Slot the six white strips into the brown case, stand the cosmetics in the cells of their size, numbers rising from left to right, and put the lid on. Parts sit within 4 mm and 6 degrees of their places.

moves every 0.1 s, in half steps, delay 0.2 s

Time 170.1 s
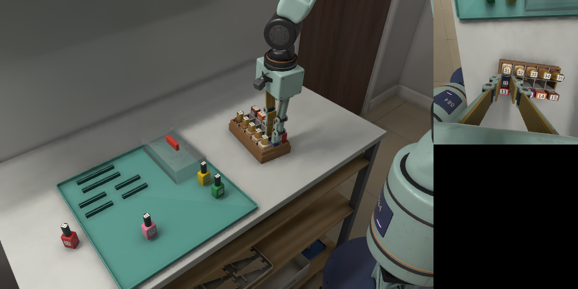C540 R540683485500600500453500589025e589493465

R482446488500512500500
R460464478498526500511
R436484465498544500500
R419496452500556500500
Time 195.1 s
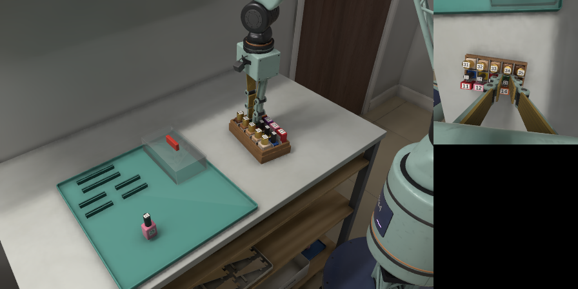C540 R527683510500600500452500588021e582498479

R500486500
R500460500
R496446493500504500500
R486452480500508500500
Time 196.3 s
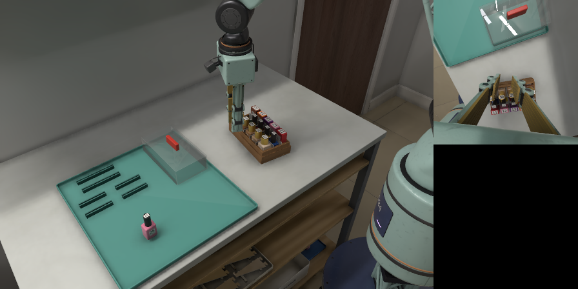C540 R510671486501600502481498598036e579496461

R424502394495538503500
R424502396495538503500
R424502396495536503500
R424502396495536503500
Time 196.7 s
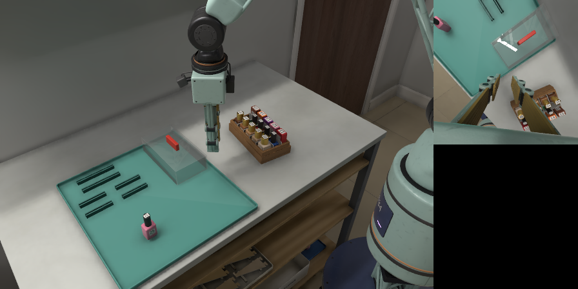C540 R491671461501600502513498599036e570500450

R422500396495536503500
R424502396497536503500
R424504396497538505500
R422506396495538505500
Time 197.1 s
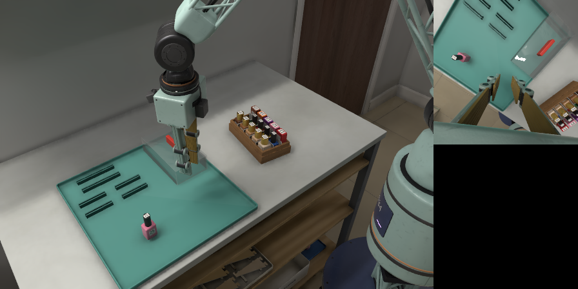C540 R477671440502600502536498593036e559506438

R428508405495534503500
R437512416497528503500
R453514438497522503500
R470514460495514503500
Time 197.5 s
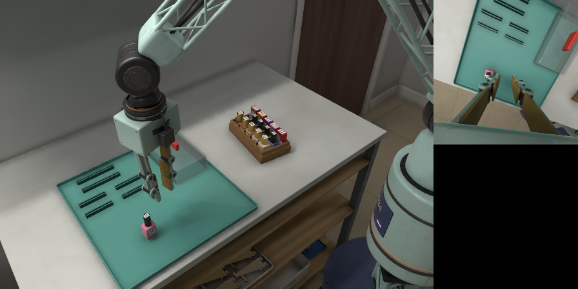C540 R458672415502600502564498577036e549514427

R482512479495508505500
hold
R498502500
hold
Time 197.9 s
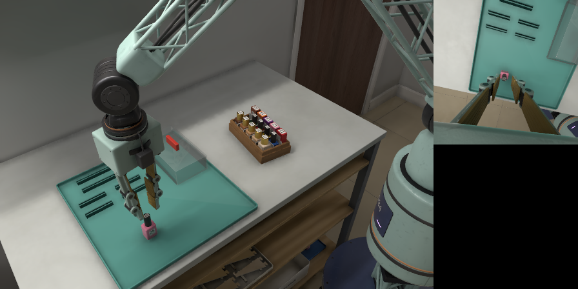C540 R451675405501600501573498569036e543520421

hold
R500526500
R500548500
R498542500
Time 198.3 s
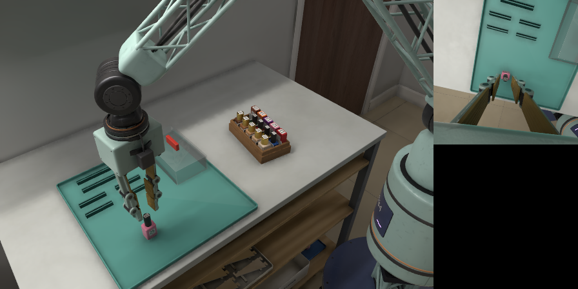C540 R451675405500600500573500569036e544519422

R500516500500500500475
hold
hold
hold
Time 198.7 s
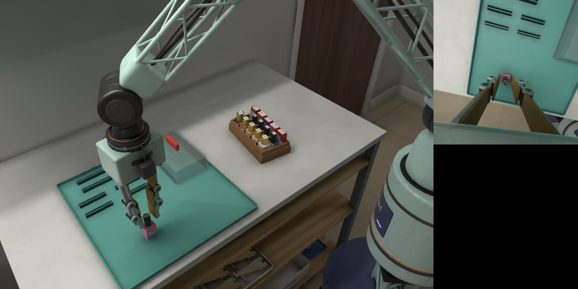C540 R451682405500600500573500569036e540522421

hold
hold
R500496500
R500476502500500498500
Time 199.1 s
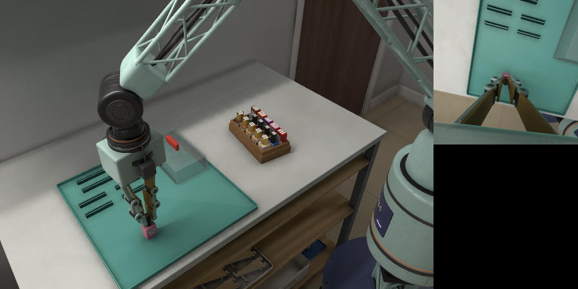C540 R451683405500600500573500569017e540522421

R503450505503498497490
R513424522503492497500
R528410546501486496500
R545418572501478494500
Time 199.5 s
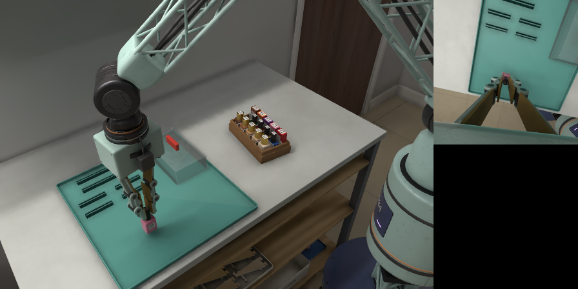C540 R451675406501600501572498570017e542520421

R557442591501470494500
R562466603502466492500
R567478608502464492500
R567490610502464490500
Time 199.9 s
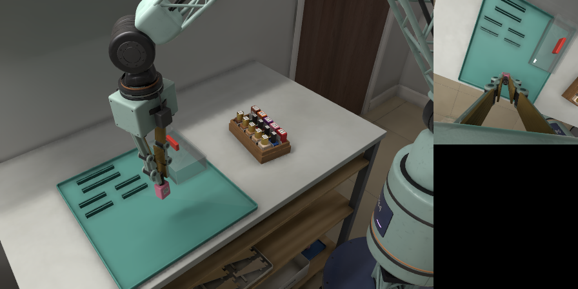C540 R462659423503600501557497582017e555509430

R571494611504464491500
R569500610504462491500
R569500609504462493500
R567502610504464493500
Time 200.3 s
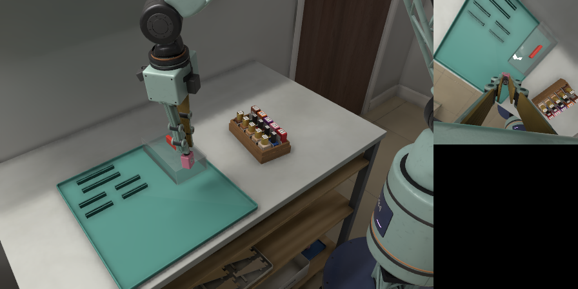C540 R476657446506600502532496595017e565503441

R569500610502464492500
R569502610502464490500
R569502610502464490500
R569502610502464490500
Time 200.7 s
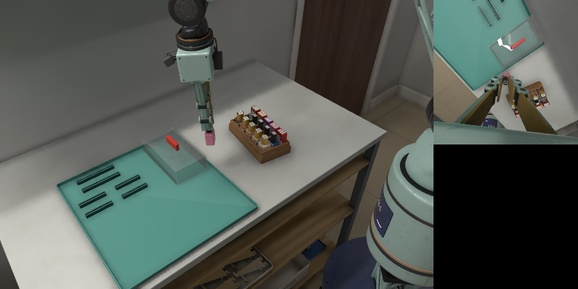C540 R491657470509600503504496600017e573498451

R569502610502464492500
R569504609502462492500
R568506606502464492500
R558510594504468493500
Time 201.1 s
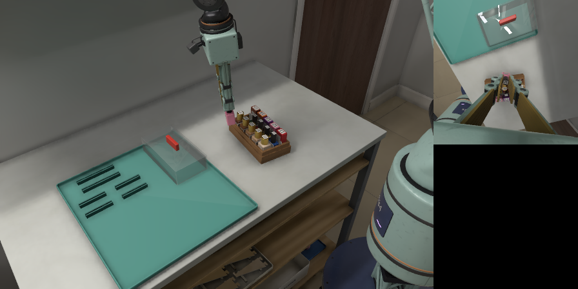C540 R506657494512599504476498597017e580496462

R549512579503474495500
R534516555503482495500
R519516533503490497500
R507512514502494499500
